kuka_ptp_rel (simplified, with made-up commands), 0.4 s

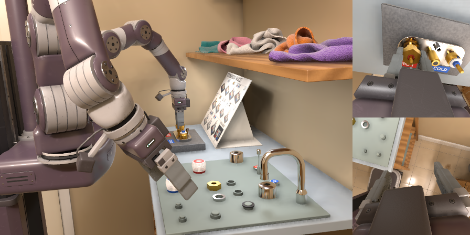R joints 68 2 23 124 51 46 -134, 276 -392 187, 50 23 -83, 43 -90 1, 94. L joints 43 35 30 71 0 44 -41, 399 501 71, -1 0 -100, 3 -100 0, 35. Torso joints 715. Base. Camera 230 -970 423, 10 97 -21, 99 -12 -6

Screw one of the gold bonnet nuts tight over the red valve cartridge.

L: PTP_REL {A1 -0.11, A2 0.24, A3 -0.24, A4 -0.07, A5 -0.18, A6 0.29, A7 -46.63}
L: GRIP(23.1)
